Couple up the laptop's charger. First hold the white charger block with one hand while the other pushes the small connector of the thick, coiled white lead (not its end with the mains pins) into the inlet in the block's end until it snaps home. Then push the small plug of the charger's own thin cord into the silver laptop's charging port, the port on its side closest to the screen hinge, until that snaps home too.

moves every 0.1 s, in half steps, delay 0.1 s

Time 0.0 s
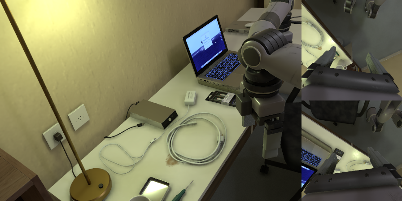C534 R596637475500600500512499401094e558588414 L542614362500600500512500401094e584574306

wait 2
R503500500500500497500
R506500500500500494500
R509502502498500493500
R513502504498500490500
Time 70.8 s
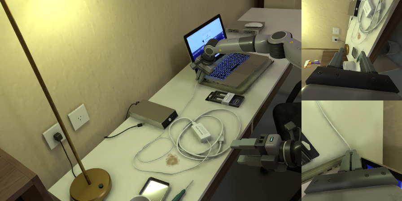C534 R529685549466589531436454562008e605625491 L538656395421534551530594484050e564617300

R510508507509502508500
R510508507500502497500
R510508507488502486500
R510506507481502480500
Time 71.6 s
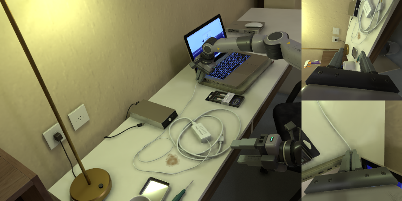C534 R529685550473593525433463564008e597624488 L538656395421534551530594484050e564617300

R510502507500502497500
R512506508510502507500
R512508508519502515500
R513508507522502518500
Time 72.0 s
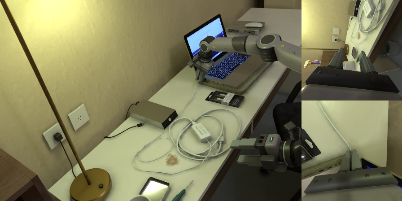C534 R529686550474594524433465565008e595624488 L538656395421534551530594484050e564617300

R513508507521502519500
R510508507518502516500
R512508505510502510500
R510508507501504499500
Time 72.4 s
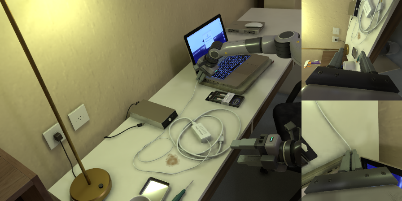C534 R529685550460584537440445558008e612627492 L538656395421534551530594484050e564617300

R512508508490504488500
R510508507482502478500
R512506508479502475500
R512504508479502475500
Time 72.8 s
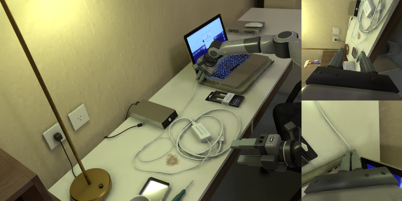C534 R529685550464588532437452561008e607625491 L538656395421534551530594484050e564617300

R509502505482502478500
R509502505491500486500
hold
R509502505500502497500
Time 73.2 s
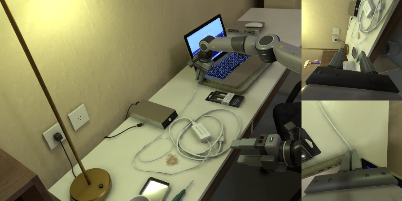C534 R530686550476595521432468566008e591624486 L538656395421534551531594484050e564617300

hold
hold
hold
R509506505500504497500
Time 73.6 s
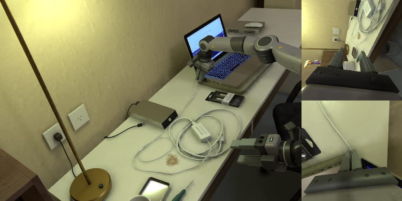C534 R530686550477595521432469566008e590625485 L538656395421534551530594484050e564617300

R509508505501506499500
R509510505
R512510508
hold
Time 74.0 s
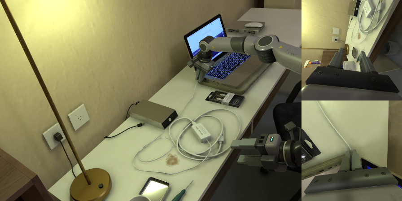C534 R530686550477595522433468567008e591625486 L538656395421534551530594484050e564617300

R513510509
hold
hold
R517512511510504504500
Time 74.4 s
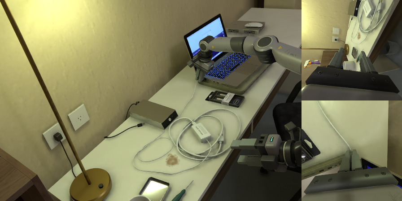C534 R530686550476595522433468567008e590625485 L538656395421534551530594484050e564617300

R517514511516504512500
R519516509519502518500
R516516509520502516500
R516516509519504515500
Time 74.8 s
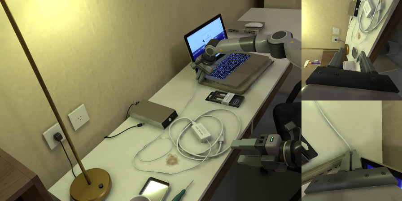C534 R530685550465588533438452562008e604624490 L538656394421534551530594484050e564617300

R516516509509504508500
R516516509500504497500
R516516509490504488500
R516514509481504480500
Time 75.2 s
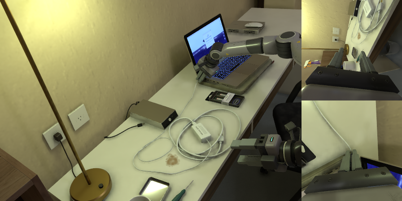C534 R530685550461584538441445559008e612627492 L538656394421534551530594484050e564617300

R516514509478502474500
R516512509478502474500
R513508507481502480500
hold
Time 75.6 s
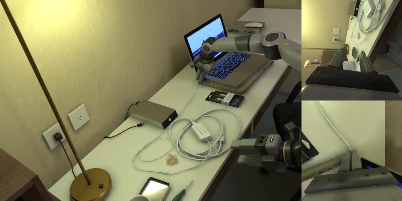C534 R530686551474593524434464566008e597624488 L538656395421534551530594484050e564617300

R514510508501502496500
R517514508510502504500
R517516508516504512500
R517516508520504516500
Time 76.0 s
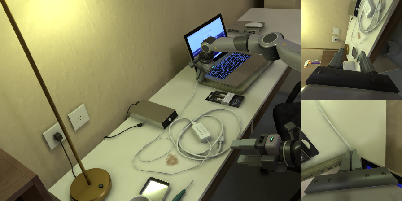C534 R530686551472592527435461565008e596624488 L538656394421534551530594484050e564617300

R517516508520504516500
R516516506515502514500
R516516506506502505500
R516516506497504494500
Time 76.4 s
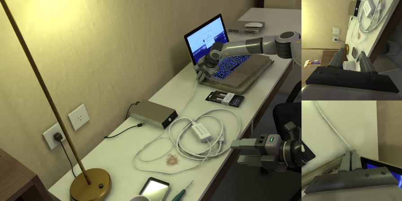C534 R530685551460583539441444558008e611627492 L538656395421534551530594484050e564617300

R516516506487504485500
R516514506479504478500
R514512508476504475500
R516510509478502474500
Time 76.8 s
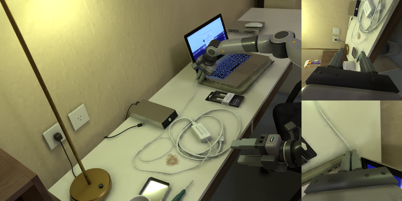C534 R530685551467589531437455563008e606625491 L538656395421534551530594484050e564617300

R513508507482502481500
R512508505491502489500
hold
hold
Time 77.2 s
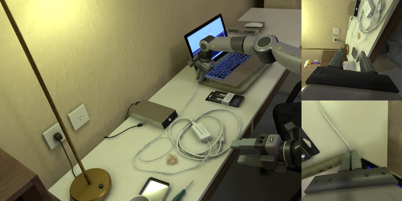C534 R530686551476595522433468567008e590624485 L538656395421534551530594484050e564617300

R516512506509502502500e552496523
R516514506516502512500e591498535
R516514506519502518500e599510531
R514514508521504519500
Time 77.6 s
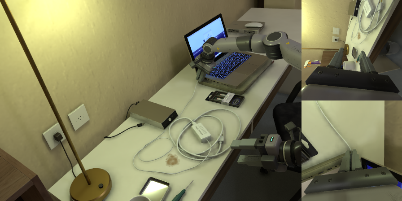C534 R530685551469591529436458564008e599624489 L538656395421534551530594484050e564617300

R513514507516504515500
hold
hold
R513512507497502494500
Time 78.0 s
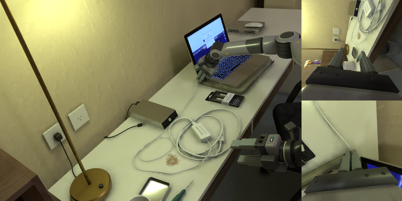C534 R530685551460584538441445559008e611627492 L538656395421534551530594484050e564617300

R510510504491502489500
R507508501484502482500
R503504500479502481500
R501502499481500482500
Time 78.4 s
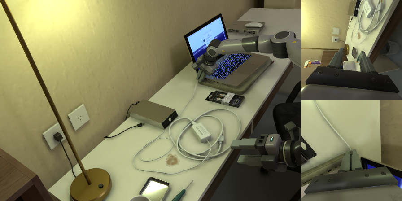C534 R530685551467589532437454563008e607625491 L538656395421534551530594484050e564617300

R500502497487498488500
R500502497
hold
hold
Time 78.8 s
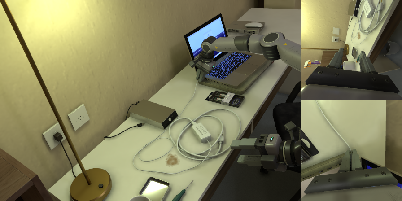C534 R530686551473593525434463566008e596624488 L538656395421534551530594484050e564617300

R499502499500500500510
hold
hold
hold
hold
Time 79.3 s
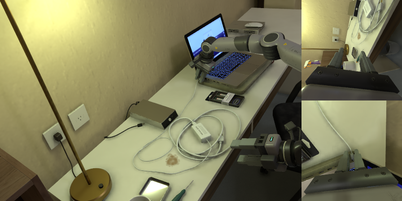C534 R530686551473593525434463566018e596624488 L538656395421534551530594484050e564617300

hold
R503490497
R507480495499504501500
R508474497499518504500
R506476497498534509500
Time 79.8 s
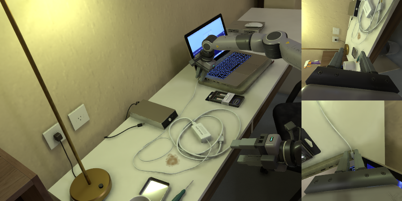C534 R531683550473593525436463567018e599623489 L538656395421534551530594484050e564617300

R501484501496552513500
R502492507495562514500
R499496507496568516500
R498498509495568517500
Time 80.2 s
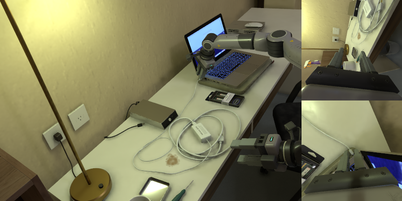C534 R531680551475591532470461587018e602623490 L538656395421534551530594484050e564617300

R499498510496568519500
R500498508496570519500
R500498508495570517500
R500498508495568517500
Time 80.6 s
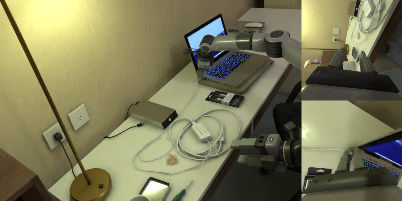C534 R531679553481590539522465591018e600623489 L538656395421534551530594484050e564617300

R499498507496570516500
R500496506496566516500
R499496504498554514500
R500498503498540511500
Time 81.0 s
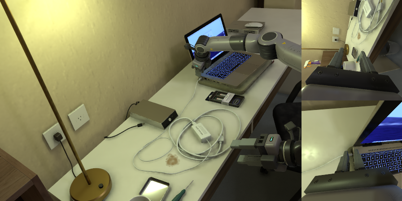C534 R531679554491590542566474571018e593622487 L538656395421534551530594484050e564617300

R499500501500522506500
R500500500
R501500501500500500500
hold
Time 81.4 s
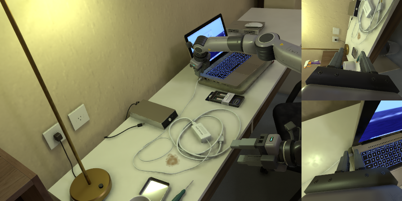C534 R531679554493590543576477561018e591622485 L538656395421534551530594484050e564617300

hold
R500500500500500500527
hold
hold
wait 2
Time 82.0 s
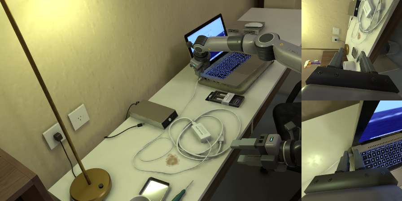C534 R531679555493590543576477561027e590622485 L538656395421534551530594484050e564617300

hold
hold
R500506500
R501512501
R503516503501500501500
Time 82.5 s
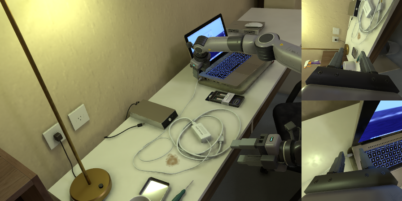C534 R531680555493590543576477561045e590622485 L538656395421534551530594484050e564617300

R503518503503500503500
R503516503
R500512500
R500508500
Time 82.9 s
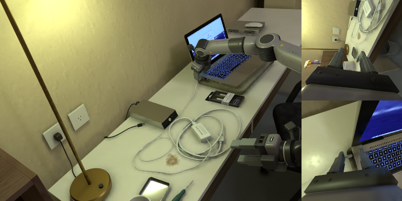C534 R532683555492590544576477561045e592623486 L538656395421534551530594484050e564617300

R500508500
R500508500
R500508500
hold
hold
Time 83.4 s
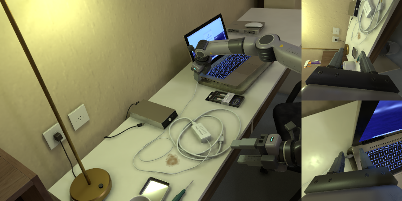C534 R532684555492589544576477561045e591624486 L538656395421534551530594484050e564617300

R501510501500500500494
R503514503
R504516504
R506518505
R503518503497500500500
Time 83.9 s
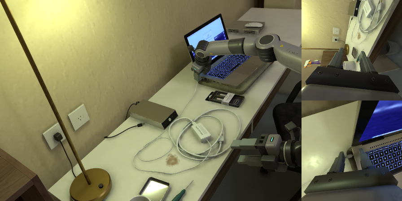C534 R532684555492589545576476560041e591624486 L538656394421534551530594484050e564617300

hold
hold
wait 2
R504518504497500500490
R506518505
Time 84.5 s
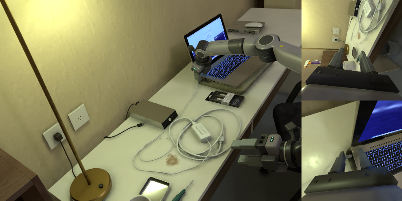C534 R532684555492589545576476561041e591624486 L538656394421534551530594484050e564617300

R507518507
hold
hold
hold
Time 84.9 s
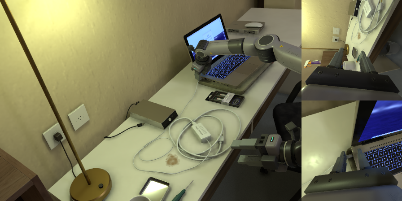C534 R532684555492589544576477561035e591624485 L538656394421534551530594484050e564617300

hold
hold
R509520505499502499506
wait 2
R506514505499502499510
R504508504500504497507
R503504503
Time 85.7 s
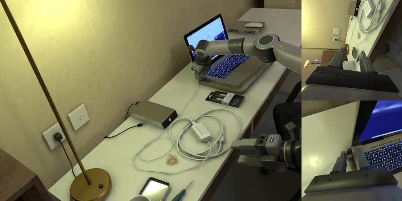C534 R532684555492589544576476561034e590624485 L538656394421534551530594484050e564617300

R501502501500502497500
R503502500500502497500
R500502500
R501508501
